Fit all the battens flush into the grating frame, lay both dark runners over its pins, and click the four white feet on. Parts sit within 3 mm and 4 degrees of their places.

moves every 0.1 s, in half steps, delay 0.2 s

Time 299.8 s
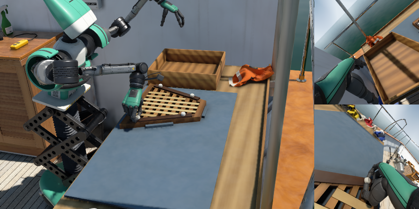C528 R471694581500600500470500405006t518534605i518565607m507545565r490542557l478541552e409627561 L515642752500600501405500532096t515512623i521394624m504394625r488393622l472396602e439651788

hold
R500498502
hold
R502500500
R502504500
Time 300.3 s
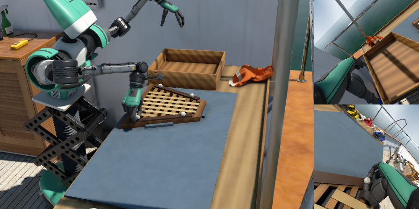C528 R471694581500600500470500405006t518534606i518565607m507545565r490542557l478541552e409627561 L515642752500600501405500532096t515512623i521394624m504394625r488393622l472396602e439651788

hold
R500504502
R498502502
R496502503
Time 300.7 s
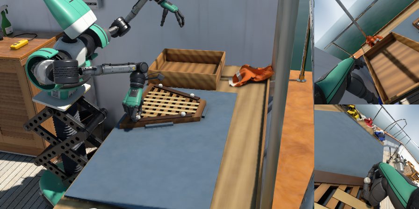C528 R471694581500600500470500405006t518534606i518565607m507545565r490542557l478541552e409627561 L515642752500600501405500532096t515512623i521394624m504394625r488393622l472396602e439651788

R496502499
hold
R500502498
R500504500
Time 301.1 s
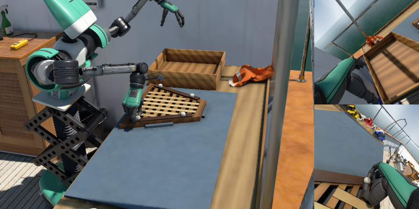C528 R471695581500600500470500405006t518534606i518564607m507545565r490542557l478541552e409628561 L516642752500600501405500532096t515512623i521394624m504394625r488393622l472396602e439651788

R500502500
hold
hold
Rt500501500i500499500
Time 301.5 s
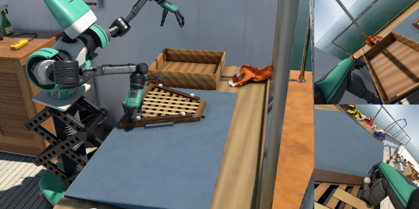C528 R471695581500600500470500405006t518534606i518564607m507545565r490542557l478541552e409628561 L515642752500600501405500532096t515512623i521394624m504394625r488393622l472396602e439651788

Rt500500499i500499500
Rt500499500i500501500
Rt500498500i500502500
Rt500498500i500503500
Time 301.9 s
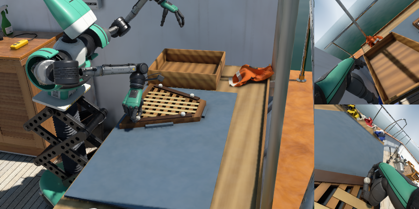C528 R471695581500600500470500405007t518533606i518565607m507545565r490542557l478541552e409628561 L515642752500600501405500532096t515512623i521394624m504394625r488393622l472396602e439651788

Rt500497500i500503500
Ri500503500
Rt500496500m500499502r500500502l500500502
Ri499500500m500499505l500499504
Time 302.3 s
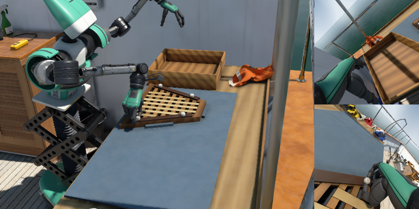C528 R471695581500600500470500405012t518530606i518568607m507545565r490542557l478541552e409628561 L515642752500600501405500532096t515512623i521394624m504394625r488393622l472396602e439651788

Rt499497501m500500506r501497504
Rm500500506r501497504l501498504
Ri500500501r500498504
R500494500t500499500m500500503l501499503
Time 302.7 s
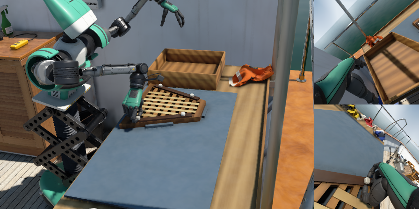C528 R471695581500600500470500405015t517526606i517568607m507544571r490539562l478540556e409628561 L515642752500600501405500532096t515512623i521394624m504394625r488393622l472396602e439651788

R500484500r500500502
R499478496r500501501l500500501
R496480493r500501501e492488500
R495486487r500501501e487490495
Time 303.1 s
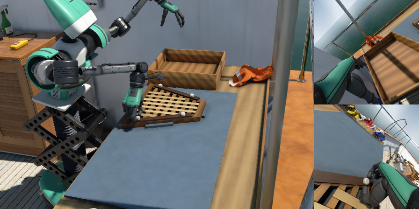C528 R471693581500600499470500405016t517525606i517569608m507544574r490539565l479539559e409627561 L515642752500600501405500532096t515512623i521394624m504394625r488393622l472396602e439651788

R495492477502500500500e483500489
R494500473e481500488
R494508479
R495510487
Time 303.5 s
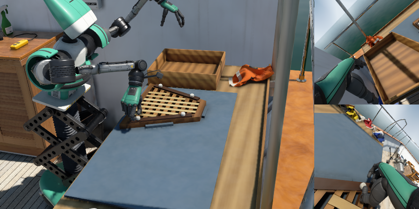C528 R470691577500600501470501405016t517525606i517569608m507544574r490540566l479539559e406626559 L515642752500600501405500532096t515512623i521394624m504394625r488393622l472396602e439652788

R499512494
R500516498
R500522500
R500526498
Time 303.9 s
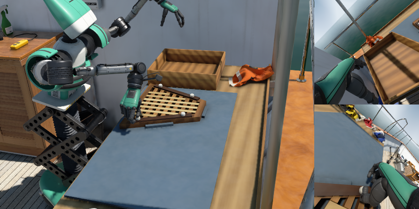C528 R470692575501600501470501405015t517526605i517569608m507544574r490540566l479539559e405627558 L515642752500600501405500532096t515512623i521394624m504394625r488393622l472396602e439651788

R498528498t501498503
R497528496
Rt501496506
R497522495
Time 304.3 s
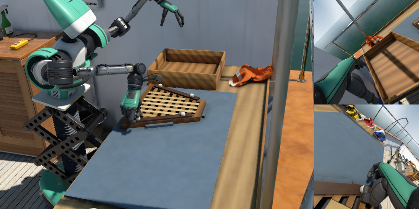C528 R470693576502600501470502405013t516528602i517569608m507544574r490540566l479539559e405627558 L515642753500600500405500532096t515512623i521394624m504394625r488393622l472396602e439651788

R497512495t501495507
R497500496
R500492502t501495506
R502490512
